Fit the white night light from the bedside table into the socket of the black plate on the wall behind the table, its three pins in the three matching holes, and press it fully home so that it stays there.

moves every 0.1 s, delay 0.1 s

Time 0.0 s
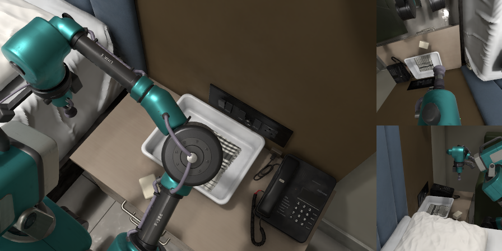C564 R444653332500600500419500558040e502631302

hold
R500501500
Re501498499
Re502495499
R500501500e502492498
Re502491497
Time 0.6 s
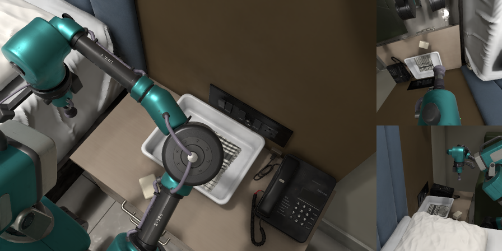C564 R444653332500600500419500558040e503630302

Re502492498
R500499500e501491498
R500499500e501493498
Re500496499
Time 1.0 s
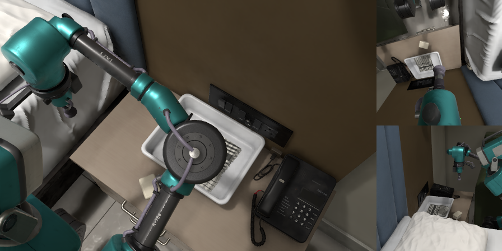C564 R443653332500600500419500558040e503626301

hold
hold
hold
R500502501
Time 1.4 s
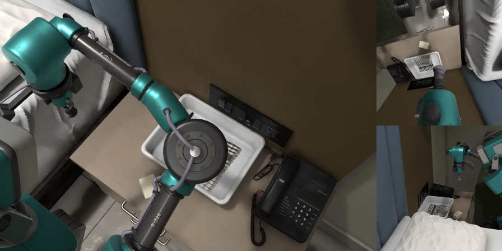C564 R444653332500600500419500558040e504625301

R502511504500498500500e503502499
R505525509500495499500e505505499
R510540512499492499500e508510499
R515556513499489499500e509513499
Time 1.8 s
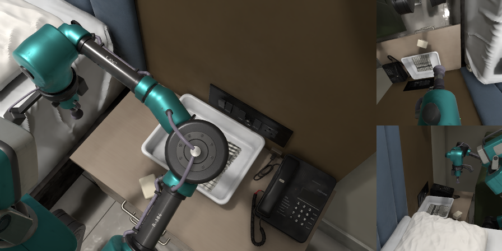C564 R445661335501600500416501554040e504627301

R520567511499486499500e512514497
R525574505498483499500e512516497
R530578497497482499500e514518495
R532577489497481499500e512516495
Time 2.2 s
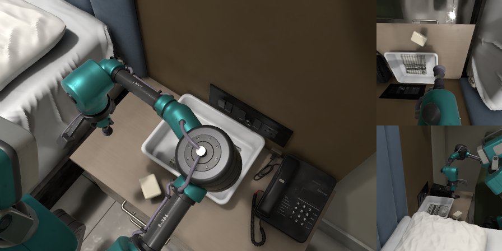C564 R455692338503600497406504533040e509633300

R532572482496481500500e511516495
R529561477496483501500e511515494
R524549476496485501500e510513494
R517534479497489501500e506509496
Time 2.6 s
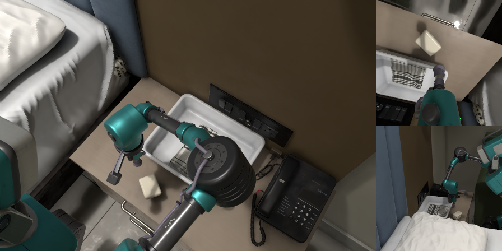C564 R469722330504600492400504506040e514641297

R511520486498493500500e504504497
R505508494e500501500
R501502499500500500500
hold
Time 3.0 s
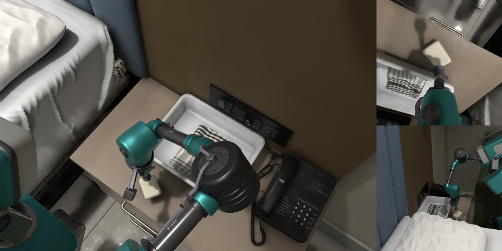C564 R473730325504599490400504496040e516643296

hold
hold
R500504500
R500509499e503512499
R500514498e505519498
